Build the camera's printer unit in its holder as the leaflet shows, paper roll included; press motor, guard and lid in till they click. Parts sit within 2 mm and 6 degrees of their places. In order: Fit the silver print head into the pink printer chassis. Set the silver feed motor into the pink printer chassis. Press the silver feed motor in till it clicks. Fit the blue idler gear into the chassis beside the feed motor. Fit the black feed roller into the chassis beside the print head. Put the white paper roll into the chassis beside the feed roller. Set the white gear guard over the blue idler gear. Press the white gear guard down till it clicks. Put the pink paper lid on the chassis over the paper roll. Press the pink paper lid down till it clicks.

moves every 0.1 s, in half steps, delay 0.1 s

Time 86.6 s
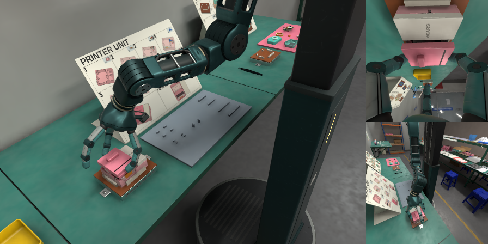C538 R442625372466583456540471413098t500447652i549529652m446531652e523568420

R501508502
R503506503
R503506503
R501506502
R500508500
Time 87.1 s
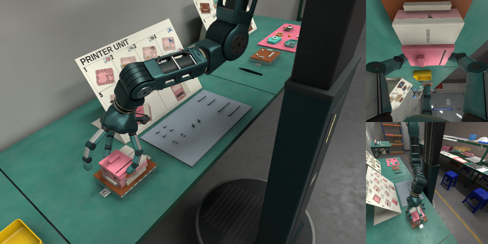C538 R443627373466583456540471413098t500447652i549529652m446531652e524568420

R500508500
hold
hold
R500500500
hold
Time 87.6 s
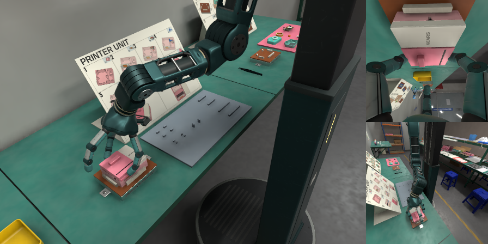C538 R443628373466583456540471413098t500447652i549529652m446531652e524568420

Rt500493500i504502500
Rt500488500i507504500
Rt500484499i510506500
Rt500492499i507504499
Rt500502500i500500499
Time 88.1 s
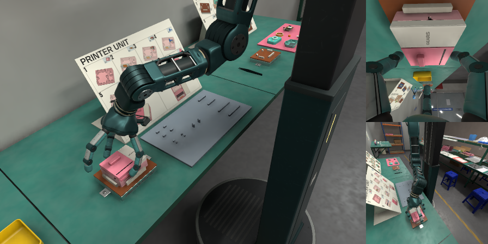C538 R443628373466583456540471413114t500433652i558533652m446531652e523568420

Rt500507501i496498500
hold
Ri497498501
Rt500501500
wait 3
R500484500t500499500i499499500m502499500
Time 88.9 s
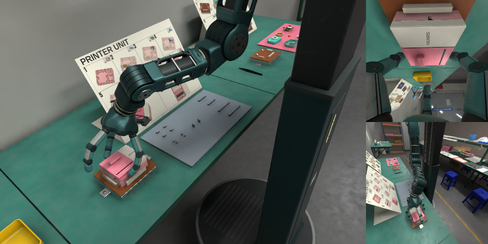C538 R443628373466583456540471413106t500440652i553531653m446531652e523568420

R499470503t500504500i493496500m508496500
R488474509t500501500i498499500m502499500
R477486519t500504500i494497500m506497500
R464494528t500498500i502501500m498501500
R459500532
